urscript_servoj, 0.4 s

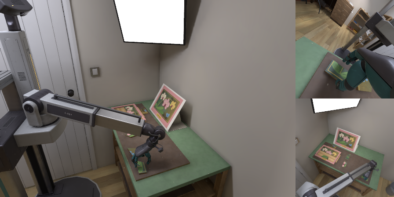R joints 20 78 255 -13 -113 158, 615 -258 52, 0 0 -100, -100 -1 0, 60, tips 15 10 122, 24 85 123, 7 85 123, -9 32 78, -18 32 70. Torso joints 706. Base. Camera 491 -1055 868, 18 89 -42, 98 -20 0
servoj([0.3429, 1.3602, 0.255, -0.2295, -1.9684, 2.7639])
rq_move(91)
set_thumb([0.015, 0.010, 0.122])
set_index([0.024, 0.085, 0.123])
set_middle([0.007, 0.085, 0.123])
set_ring([-0.009, 0.032, 0.078])
set_little([-0.018, 0.032, 0.070])
set_torso([0.706])
set_base([0.000, 0.000, 0.0000])

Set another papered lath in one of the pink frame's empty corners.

servoj([0.3436, 1.3518, 0.256, -0.2267, -1.9602, 2.7638])
set_thumb([0.015, 0.011, 0.122])
set_middle([0.007, 0.084, 0.123])
set_ring([-0.009, 0.031, 0.078])
set_little([-0.018, 0.033, 0.071])
set_base([0.000, 0.000, -0.0001])
